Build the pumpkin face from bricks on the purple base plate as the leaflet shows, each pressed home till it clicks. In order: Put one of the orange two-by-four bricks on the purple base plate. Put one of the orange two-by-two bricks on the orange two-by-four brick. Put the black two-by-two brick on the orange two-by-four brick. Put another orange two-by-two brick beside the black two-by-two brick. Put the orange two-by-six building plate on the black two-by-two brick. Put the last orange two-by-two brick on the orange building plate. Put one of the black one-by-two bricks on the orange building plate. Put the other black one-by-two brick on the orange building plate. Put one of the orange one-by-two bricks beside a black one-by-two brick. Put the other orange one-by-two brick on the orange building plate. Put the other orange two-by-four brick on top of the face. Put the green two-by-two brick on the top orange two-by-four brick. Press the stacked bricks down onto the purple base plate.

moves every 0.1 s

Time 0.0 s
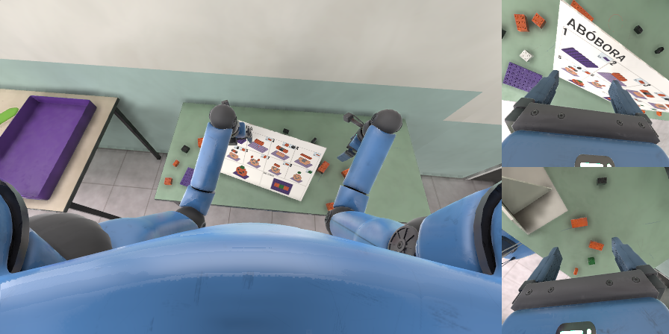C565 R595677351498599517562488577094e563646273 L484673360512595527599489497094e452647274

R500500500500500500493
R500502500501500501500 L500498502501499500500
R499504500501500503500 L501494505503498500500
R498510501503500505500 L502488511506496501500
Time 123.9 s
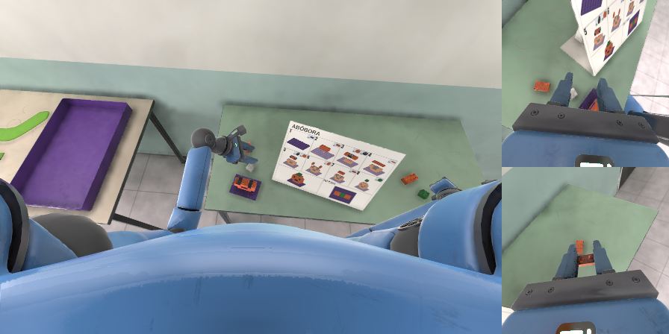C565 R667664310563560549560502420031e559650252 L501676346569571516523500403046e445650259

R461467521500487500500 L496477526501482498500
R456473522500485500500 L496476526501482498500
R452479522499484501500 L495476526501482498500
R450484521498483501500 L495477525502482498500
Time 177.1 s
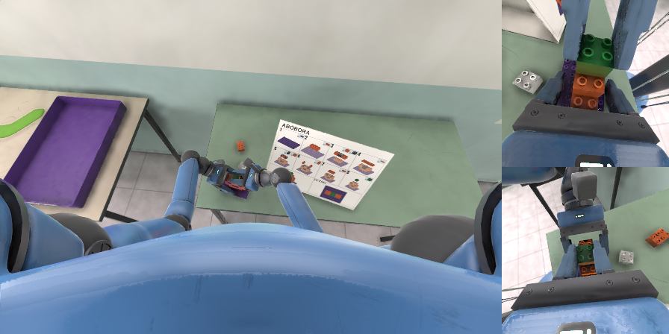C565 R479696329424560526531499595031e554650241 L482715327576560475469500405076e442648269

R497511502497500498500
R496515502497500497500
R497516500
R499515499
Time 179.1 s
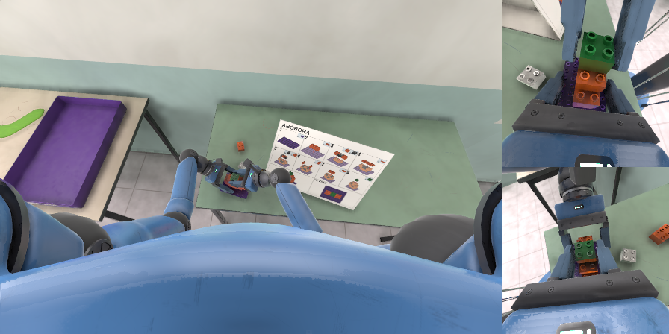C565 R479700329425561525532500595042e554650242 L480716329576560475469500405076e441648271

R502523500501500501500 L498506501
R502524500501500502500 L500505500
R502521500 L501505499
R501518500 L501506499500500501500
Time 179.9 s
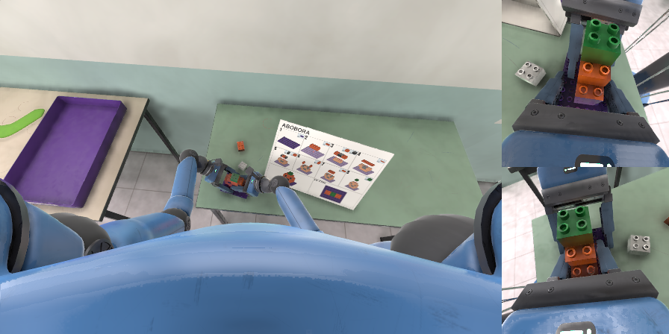C565 R479715330423559526532500595042e552650246 L479718330576560475468500405075e441647273

hold
R500500500500500500460
R500500500500500500460
R500500501500500500460
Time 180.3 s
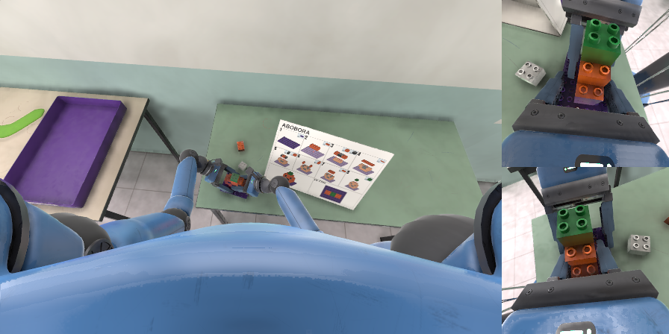C565 R479715329423559526532500595041e552650246 L479718330576560475468500405075e441647274

hold
R500500501500500500464
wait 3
R500499501
R500498501
R501497501
hold
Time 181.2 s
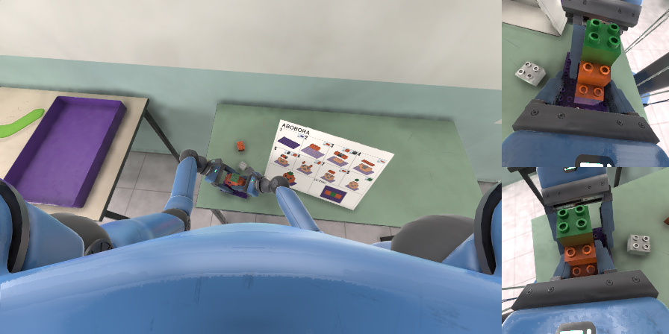C565 R480715329424559526532500595036e552650246 L480718330576560475468500405075e441647273

hold
L502508498
L502509498500500502500
R500497500 L502510498
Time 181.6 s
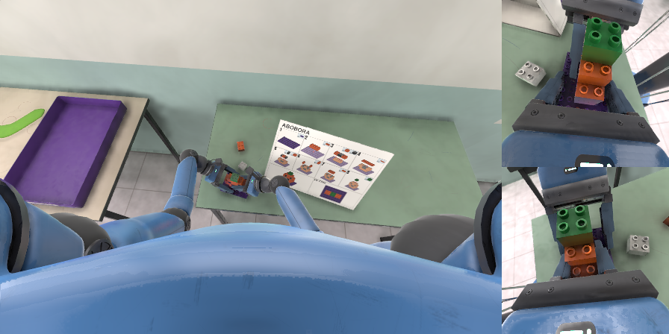C565 R480715330424559526532500595036e552650246 L480718330576560474468500405075e441647274

R500497500
R501496501
hold
R501500500
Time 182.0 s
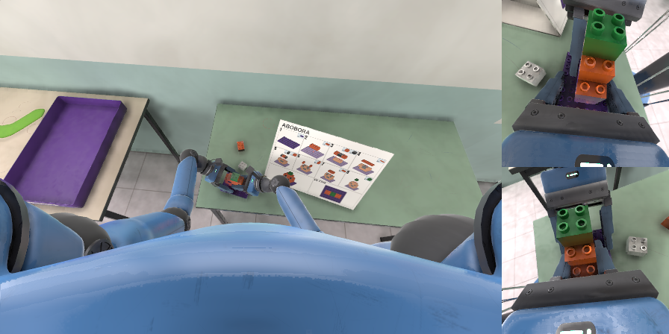C565 R480714330423559526532500595036e552650246 L480718330576560474468500405075e441647274

hold
hold
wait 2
R500501502
R500501503
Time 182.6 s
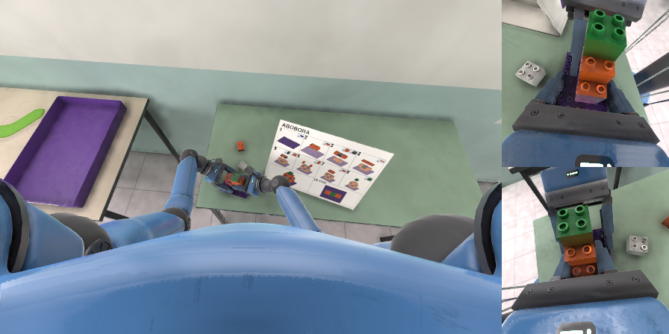C565 R480714330423559526532500595036e552650246 L480718330576560474468500405075e441647274

hold
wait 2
R500499502 L502506499500500501500
R499498502 L501503499
R499497501 L501500500
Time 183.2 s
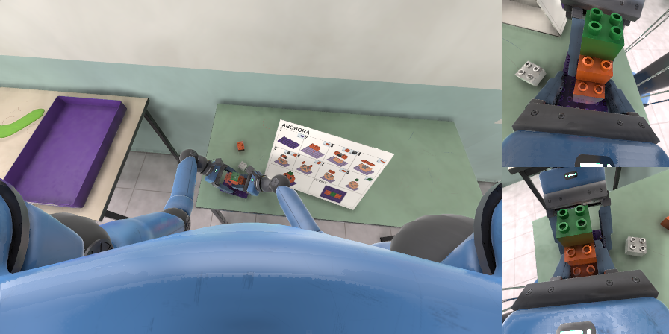C565 R480713330423559526532500595036e552650245 L480718330576560474468500405075e441647273

R499497500 L500498500500500500500
L498494500
L493491501
L484489505
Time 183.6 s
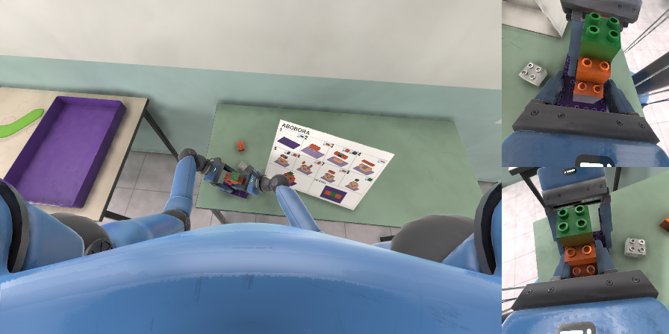C565 R479713330423559526532500595036e552650245 L478715330576560474468500405076e441647272

L475488509
L469488511
L466489511
L466490511
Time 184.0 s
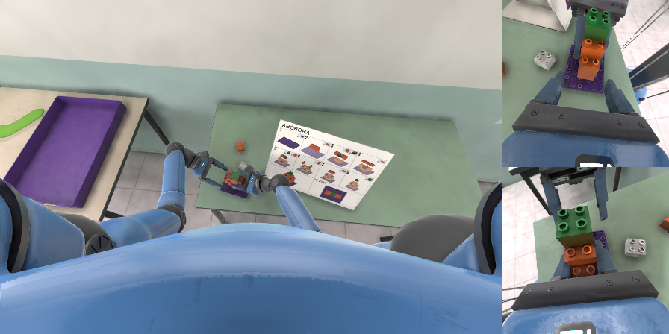C565 R479713330423559526532500595036e552650245 L465710334576560475468500405076e437646276

L470491509
L479494506
L487496504
L494498502
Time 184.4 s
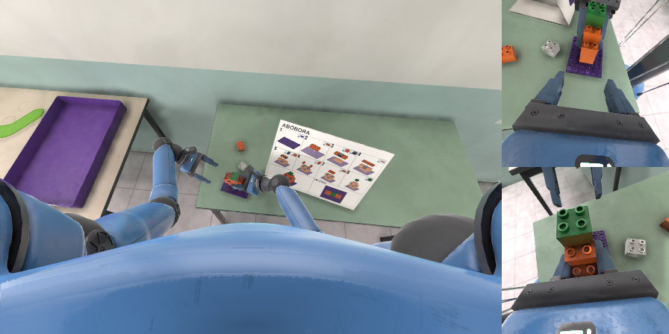C565 R479713330423559526532500595036e553650245 L455707337576560475468500405076e433644281

hold
hold
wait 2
R500499499
hold
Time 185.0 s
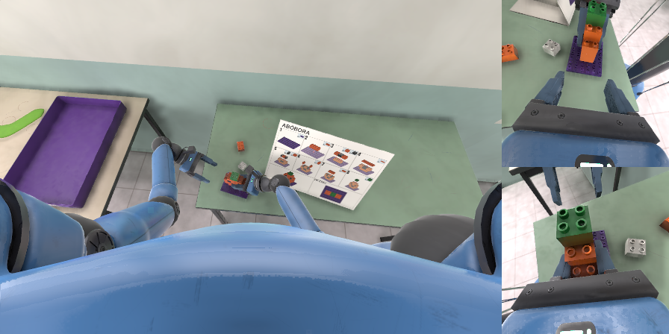C565 R479712329423559526532500595036e552650245 L455707338576560474468500405076e433644281

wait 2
R501501499
R501502499
R501503499
R501503500
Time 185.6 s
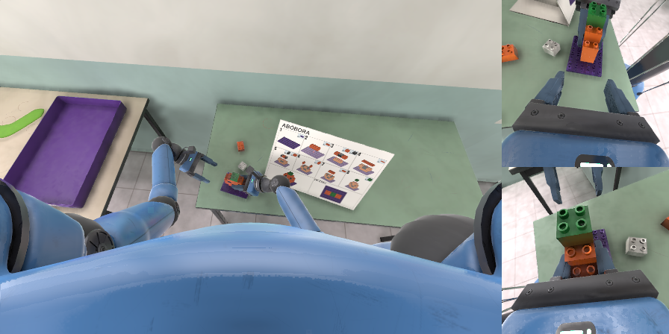C565 R480713329423559526532500595036e553650245 L455707338576560474468500405076e433644281

R500503500
R500503500
R500504500
R499507500499500499500
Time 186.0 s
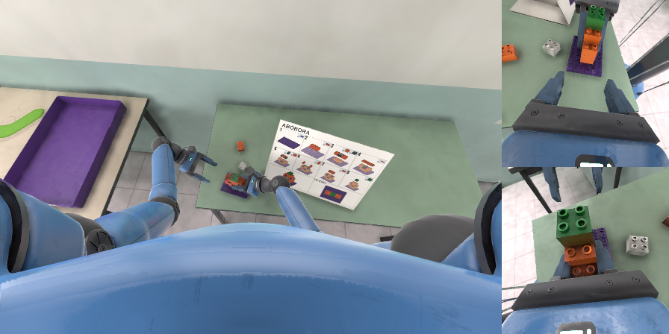C565 R480715329423559526532500595036e552650245 L455707338576560474468500405076e433644281

R498512500498500498500
R497516500498500497500
R498516499
R499515498
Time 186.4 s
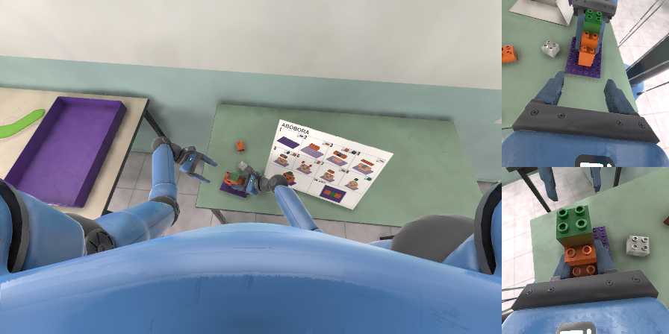C565 R479716331424560526532500595036e551650249 L455707338576560475468500405076e433644283

R500509498499500500500
R502502497500500501500
R502501497
hold
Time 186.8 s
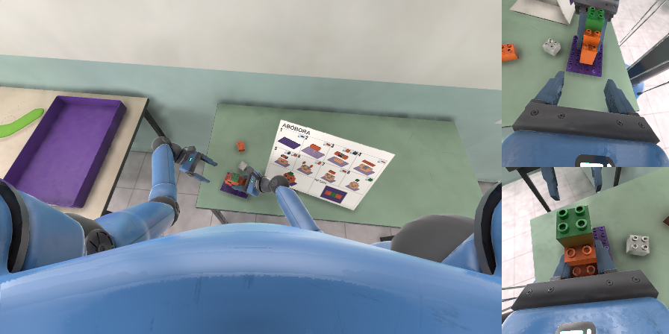C565 R480715329424560526532500595036e553650245 L455707337576560474468500405076e433644281

R501501498500500501500
hold
R500501499
hold
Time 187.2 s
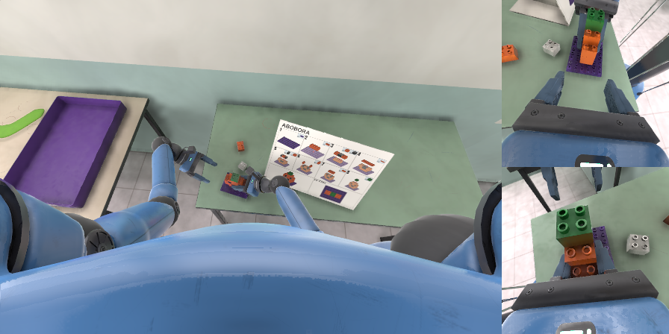C565 R480715329424559526532500595036e552650246 L455707338576560474468500405076e433644281

R500501499500500501520
hold
hold
hold
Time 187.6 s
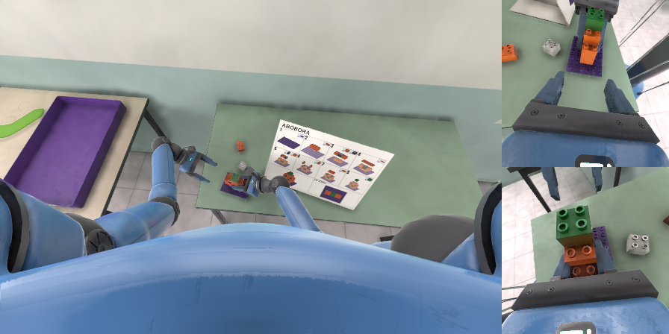C565 R480715329423559526532500595037e552650245 L455707338576560474468500405076e433644281

hold
R500500500500500500500
hold
hold
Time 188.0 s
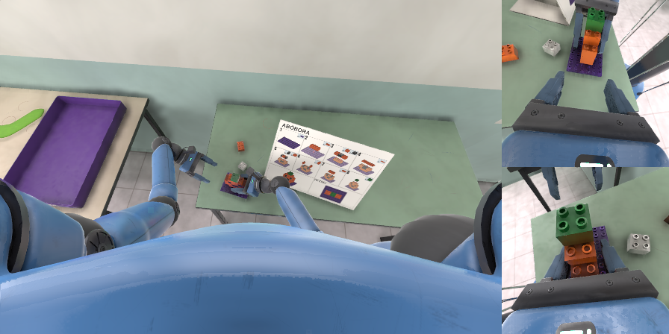C565 R480716329423559526532500595056e552650245 L455707338576560474468500405076e433644281

R500497500
R500492500
R500485500
R500477500
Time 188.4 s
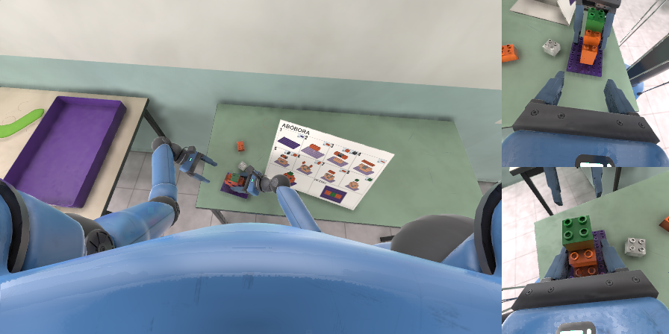C565 R480711329423559526532500595056e553650244 L455707338576560474468500405076e433644281

R499471500
R499469500500500499500
R499468501499500499500
R499468501499500499500
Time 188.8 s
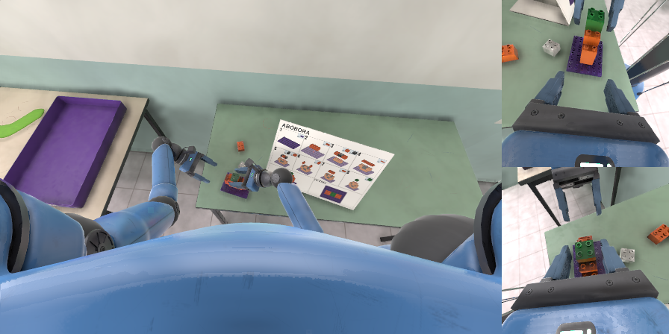C565 R480697330424560525532501595056e554650241 L455707338576560474468500405076e433644281

R499474501500500498500
R499482500
R500490500
R500496500499500500500
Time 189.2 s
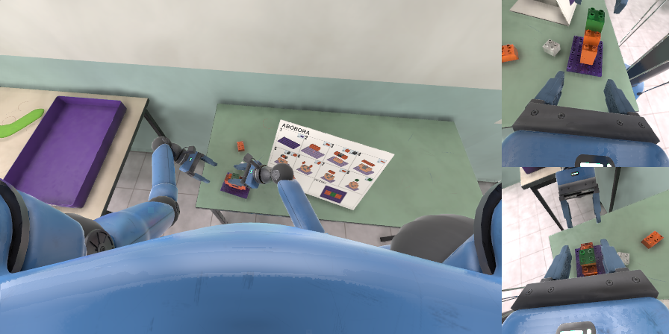C565 R479690330425562525532500595056e554650241 L455707338576560474468500405076e433644281

hold
hold
hold
R503495499
R507489498500500500520
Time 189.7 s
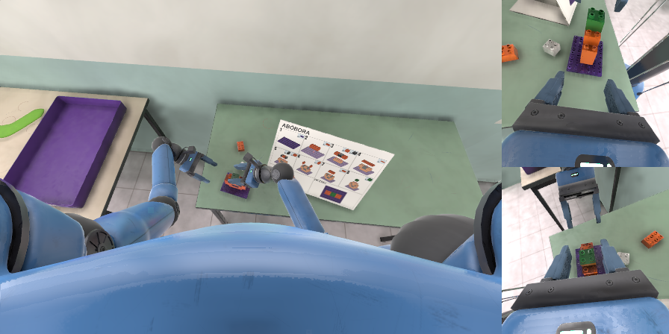C565 R480689329425562525532501595056e554650241 L455707338576560474468500405076e433644281

R516485494
R527482491
R537484488
R543487485
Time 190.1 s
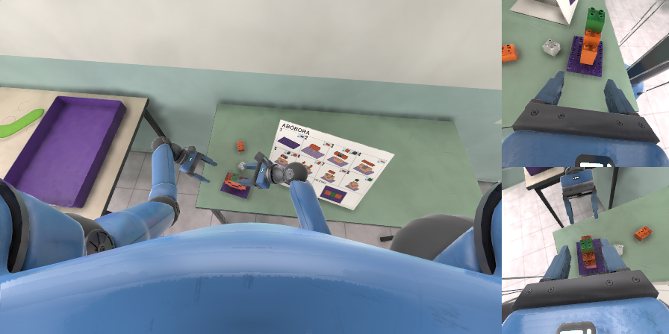C565 R491682326425562525532501595065e555649234 L455707338576560474468500405076e433644281

R542489485
R537490488
R526493492
R516497495
